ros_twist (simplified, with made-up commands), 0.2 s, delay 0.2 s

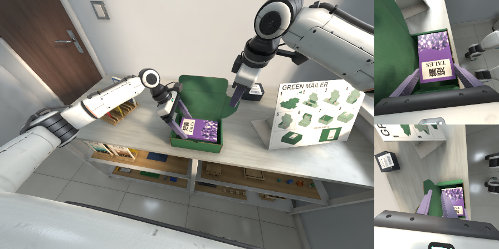R 547 -88 1025, 28 1 -96, -91 32 -26, 30. L 513 89 874, 1 -50 -87, -100 -2 0, 109. Base. Head 11 49. Camera 147 15 1314, 64 13 -75, 19 -98 0

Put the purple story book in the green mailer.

right_twist: {linear: {x: 0.000, y: 0.000, z: 0.000}, angular: {x: 0.00, y: 0.00, z: 0.00}}
right_gripper: {position: 0.030}
left_twist: {linear: {x: 0.037, y: -0.002, z: -0.012}, angular: {x: -0.04, y: 0.04, z: 0.05}}
left_gripper: {position: 0.099}
cmd_vel: {linear: {x: 0.000, y: 0.000}, angular: {z: 0.00}}
head: {pan: 0.00, tilt: 0.00}
